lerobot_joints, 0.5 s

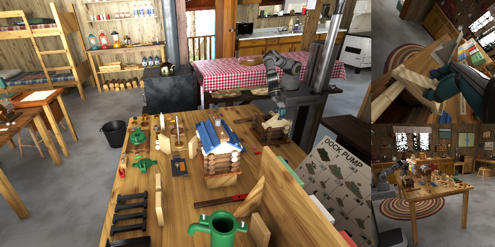R joints -15 61 60 68 -34 43 -29, 393 477 974, 0 -1 -100, -2 100 -1, 24, tips 13 21 104, 18 57 105, 4 57 105. Torso joints 581. Base. Camera 997 1444 1545, -7 -87 -49, -99 11 -6
{"j1.pos": -15.2, "j2.pos": 61.4, "j3.pos": 60.1, "j4.pos": 68.0, "j5.pos": -34.2, "j6.pos": 43.4, "j7.pos": -29.1, "grip.pos": 30, "thumb_x.pos": 12.7, "thumb_y.pos": 20.8, "thumb_z.pos": 104.4, "index_x.pos": 17.8, "index_y.pos": 57.1, "index_z.pos": 105.4, "middle_x.pos": 3.6, "middle_y.pos": 57.4, "middle_z.pos": 105.4, "t1.pos": 581.4, "forward.pos": 0.0, "left.pos": 0.0, "turn_left.pos": 0.0}

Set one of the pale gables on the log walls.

{"j1.pos": -15.2, "j2.pos": 61.5, "j3.pos": 60.0, "j4.pos": 68.1, "j5.pos": -34.3, "j6.pos": 43.2, "j7.pos": -29.2, "grip.pos": 53, "thumb_x.pos": 12.6, "thumb_y.pos": 10.2, "thumb_z.pos": 104.4, "index_x.pos": 17.8, "index_y.pos": 67.4, "index_z.pos": 105.3, "middle_x.pos": 3.6, "middle_y.pos": 67.6, "middle_z.pos": 105.2, "t1.pos": 581.3, "forward.pos": 0.1, "left.pos": 0.1, "turn_left.pos": 0.0}
